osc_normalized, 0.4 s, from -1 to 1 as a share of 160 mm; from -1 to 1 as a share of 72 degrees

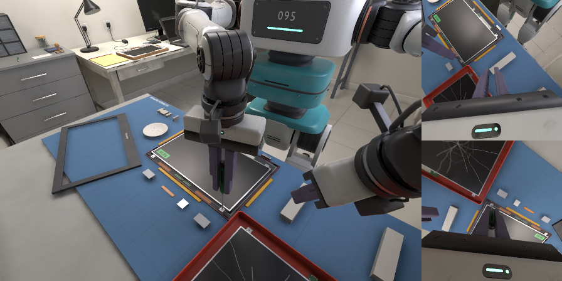R 548 65 101, 0 0 -100, 24 -97 0, 13. L 493 211 119, -30 -40 -87, -80 60 0, 16. Base. Camera 793 226 443, -63 -48 -61, -59 80 -2

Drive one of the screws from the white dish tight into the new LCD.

[-0.003, -0.005, 0.000, -0.002, -0.005, -0.664, 1.00, 0.000, 0.000, 0.000, 0.000, 0.000, 0.000, 0.74, 0.000, 0.000, 0.000]
